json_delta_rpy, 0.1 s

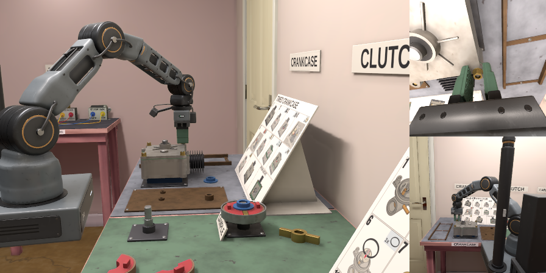R 474 351 110, 0 0 -100, 15 99 0, 20. Base. Camera 315 -974 354, 17 97 -17, 98 -18 -2

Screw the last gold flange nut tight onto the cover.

{"arm": {"rotation": {"roll": 0.0, "pitch": 0.0, "yaw": 0.6}}}
